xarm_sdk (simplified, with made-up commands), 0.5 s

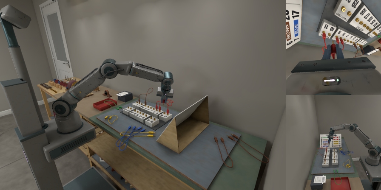R 607 -368 179, 32 34 -88, -54 83 13, 16. Base. Camera -227 -967 629, 67 65 -36, 68 -73 -4
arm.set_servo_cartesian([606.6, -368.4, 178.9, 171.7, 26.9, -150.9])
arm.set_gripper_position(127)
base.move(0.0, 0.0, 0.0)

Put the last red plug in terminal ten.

arm.set_servo_cartesian([634.9, -352.8, 161.5, 178.2, 43.3, -160.8])
arm.set_gripper_position(0)
